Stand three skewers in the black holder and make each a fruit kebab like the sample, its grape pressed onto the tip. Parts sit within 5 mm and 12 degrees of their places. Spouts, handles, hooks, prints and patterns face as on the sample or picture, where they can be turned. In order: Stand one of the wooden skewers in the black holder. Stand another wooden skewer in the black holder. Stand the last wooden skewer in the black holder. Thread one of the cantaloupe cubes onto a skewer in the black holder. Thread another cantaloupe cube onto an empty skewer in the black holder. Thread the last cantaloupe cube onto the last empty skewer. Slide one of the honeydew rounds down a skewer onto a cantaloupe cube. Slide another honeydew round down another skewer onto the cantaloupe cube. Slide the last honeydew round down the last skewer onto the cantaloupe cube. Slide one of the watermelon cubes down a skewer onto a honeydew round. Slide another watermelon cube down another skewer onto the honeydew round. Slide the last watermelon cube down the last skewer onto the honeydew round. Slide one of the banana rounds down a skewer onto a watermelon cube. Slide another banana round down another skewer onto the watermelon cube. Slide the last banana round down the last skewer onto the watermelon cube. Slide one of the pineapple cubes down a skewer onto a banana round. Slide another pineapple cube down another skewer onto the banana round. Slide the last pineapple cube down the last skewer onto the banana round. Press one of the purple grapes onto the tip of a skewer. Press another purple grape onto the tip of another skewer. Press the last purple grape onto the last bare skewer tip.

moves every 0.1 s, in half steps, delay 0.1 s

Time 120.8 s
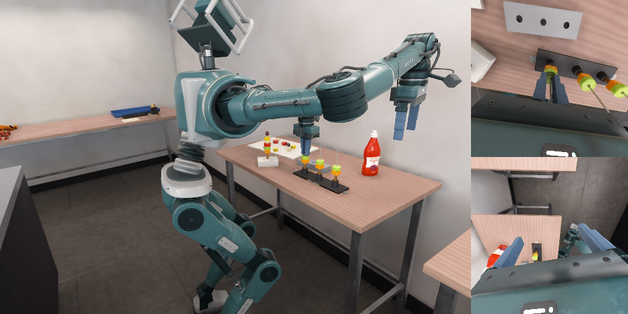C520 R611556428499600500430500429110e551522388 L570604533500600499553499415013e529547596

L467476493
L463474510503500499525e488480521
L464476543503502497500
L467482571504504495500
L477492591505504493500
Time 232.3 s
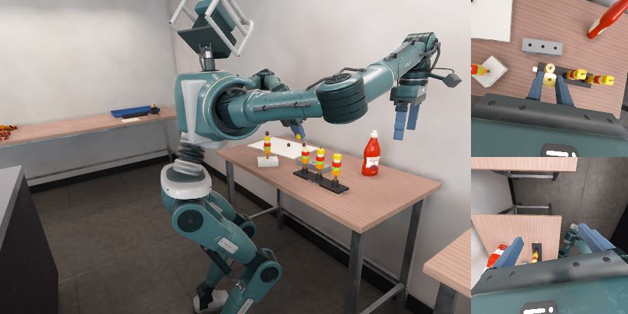C520 R611556428500600500430500429110e552523388 L564582529542587526553500415024e534528590

hold
hold
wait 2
L504500501
L511500506
L523502514
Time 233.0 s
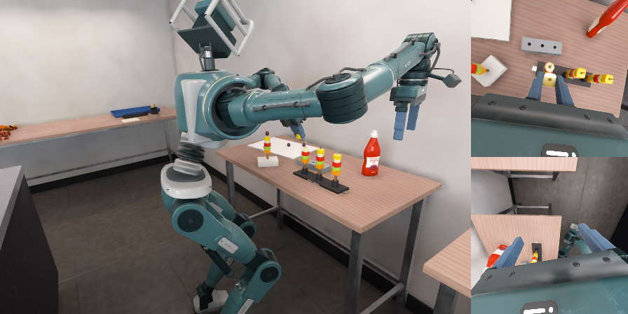C520 R611556428499600500430500429110e552522388 L564582529542587526553499415024e534527589

L531504519
L529508519
L523510514
L512514508
L504516501
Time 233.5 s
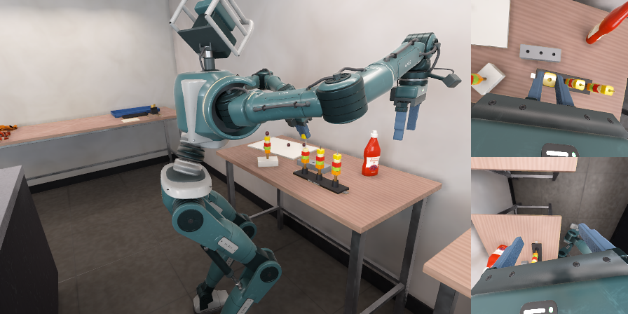C520 R611556428500600500430500429110e552522388 L571584533542587526553500415024e533528592

L502518501
L500516500
L500514500
L500510500
L500508500
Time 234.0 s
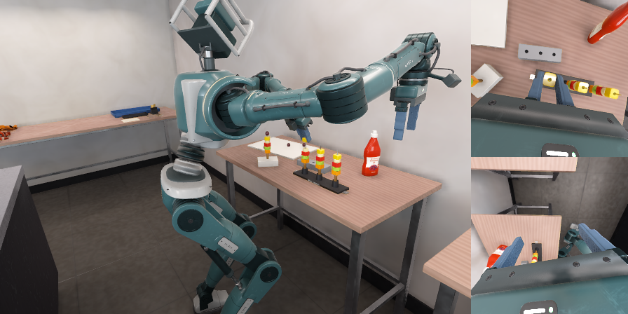C520 R611556428500600500430500429110e552522388 L572588534543587526553499415024e533530592

hold
hold
L500502500499500502512
hold
L502498501
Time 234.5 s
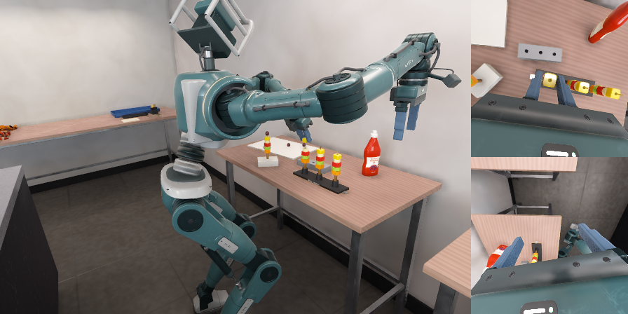C520 R611556428499600500430500429110e552523388 L572588534542587526553500415034e533531592

hold
hold
L500498500497500503500
L500496500495500509500
L498496499493500514500
